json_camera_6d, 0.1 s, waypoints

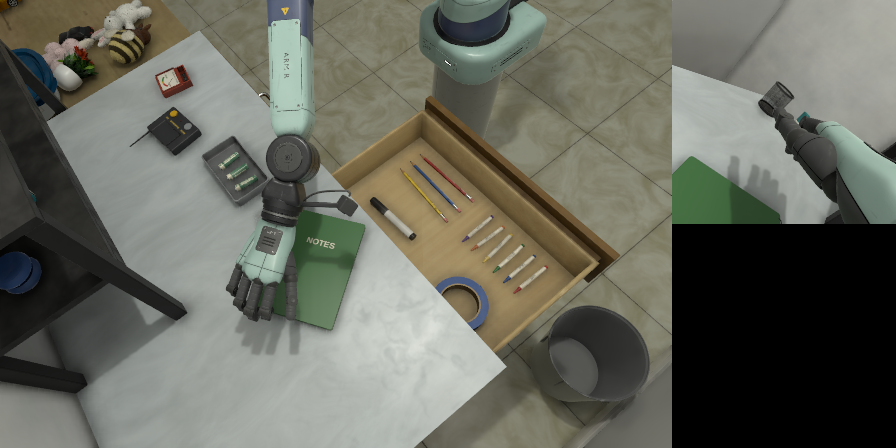R -105 127 772, -9 75 66, -31 61 -73, 0, tips 64 96 80, 23 81 105, 5 84 111, -13 79 106, -32 69 92. Camera 940, -12 -43 -89
{"arm": {"position": [-0.105, 0.127, 0.772], "rotation": [0.946, 0.268, -0.181, -0.312, 0.610, -0.729], "gripper": 0.000, "thumb": [0.064, 0.096, 0.080], "index": [0.023, 0.081, 0.105], "middle": [0.005, 0.084, 0.111], "ring": [-0.013, 0.079, 0.106], "little": [-0.032, 0.069, 0.092]}}

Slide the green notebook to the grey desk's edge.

{"arm": {"position": [-0.100, 0.144, 0.808], "rotation": [0.946, 0.268, -0.181, -0.312, 0.610, -0.729], "gripper": 0.000, "thumb": [0.064, 0.096, 0.080], "index": [0.023, 0.081, 0.105], "middle": [0.004, 0.085, 0.112], "ring": [-0.013, 0.079, 0.106], "little": [-0.031, 0.069, 0.092]}}
